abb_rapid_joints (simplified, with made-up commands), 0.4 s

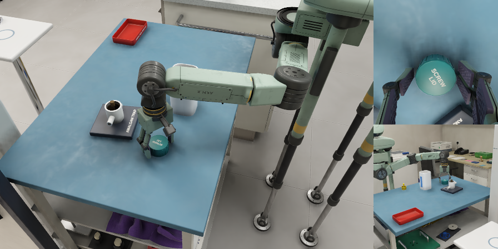R joints -103 103 84 78 79 98 -124, 497 523 25, 0 0 -100, 54 84 0, 74. Torso joints 618. Base. Camera 183 1042 748, 27 -63 -73, -92 -39 0
MoveAbsJ [-102.6,102.5,84.1,77.8,78.8,98.1,-123.8], v10, fine, tool0;
g_MoveTo 74.2;
Set_torso [618.1];
Set_base [0.0,0.0,0.0];

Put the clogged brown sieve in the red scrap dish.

MoveAbsJ [-102.4,103.2,83.4,77.3,78.3,98.9,-121.7], v30, fine, tool0;
g_MoveTo 74.1;
